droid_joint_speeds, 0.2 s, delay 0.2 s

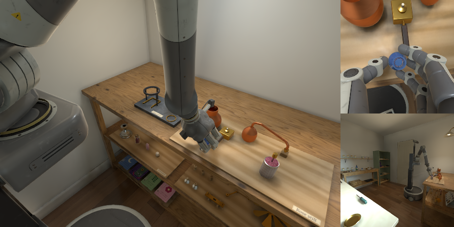R joints 62 45 19 130 11 -22 61, 450 -315 59, 42 -20 -89, -38 -92 3, 35, tips 0 -30 175, 30 10 178, 0 28 178, -30 7 177. Torso joints 845. Camera -56 -449 572, 70 39 -60, 48 -87 -1

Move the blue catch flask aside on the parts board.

[-0.01, 0.02, 0.00, -0.01, 0.00, -0.01, 0.00, 0.87, 0.000, 0.000, 0.000, 0.000, 0.000, 0.000, 0.000, 0.000, 0.000, 0.000, 0.000, 0.000, 0.000]
